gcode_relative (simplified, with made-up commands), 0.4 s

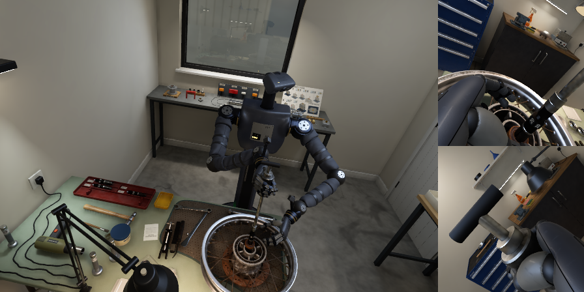R 692 57 547, 70 71 -9, 71 -71 -2, 0, tips 16 52 117, 19 56 124, 5 37 118, -11 45 120, -26 65 109. L 638 84 221, 22 -88 -43, -97 -24 0, 64, tips 15 -4 125, 23 -83 126, 6 -84 126, -10 -40 66, -22 -39 60. Base. Camera 1415 -89 1157, -84 -10 -54, -18 98 11

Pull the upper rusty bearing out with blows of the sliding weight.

T1 M100 (index) -0.8 -1.2 -0.2
T2 G91 G1 X7.4 Y-27.5 Z-14.2 A-0.1 B-0.3 C-0.6 S54.3
T2 M100 (thumb) 0.2 -4.8 0.0
T2 M100 (index) 0.0 2.4 -0.9
T2 M100 (middle) 0.0 1.9 -1.0
T2 M100 (ring) 0.1 -0.9 -0.9
T2 M100 (little) 0.4 -0.5 -1.7
